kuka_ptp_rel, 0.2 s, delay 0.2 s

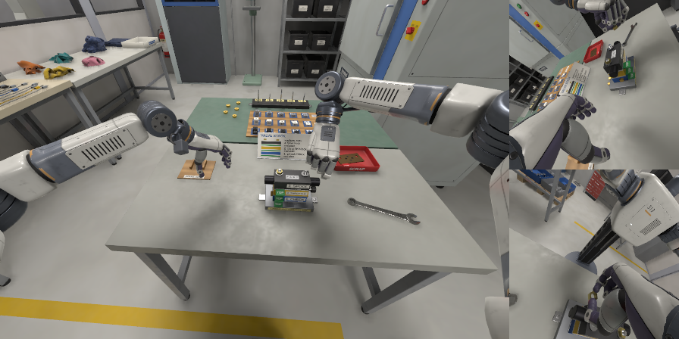R joints 106 34 -111 75 136 -105 -126, 512 -211 158, -1 0 -100, -96 26 1, 5, tips 18 32 107, 18 60 108, 6 45 63, -10 43 57, -22 42 51. L joints 82 43 -78 97 91 -60 -9, 577 103 129, 0 0 -100, -49 87 0, 71, tips 15 -4 125, 21 -89 126, 4 -89 126, -12 -90 122, -28 -92 108. Torso joints 556. Base. Head -2 43. Camera 133 -3 533, 73 -3 -68, -4 -100 0

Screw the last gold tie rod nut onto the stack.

R: PTP_REL {A1 -1.21, A2 -3.83, A3 0.33, A4 -2.79, A5 -4.42, A6 -2.17, A7 -7.76}
R: GRIP(0.0)
R: SET_thumb({thumb_x -1.0, thumb_y 0.0, thumb_z 1.0})
L: PTP_REL {A1 0.01, A2 -0.03, A3 -0.02, A4 0.05, A5 -0.07, A6 0.01, A7 0.08}
L: GRIP(71.1)
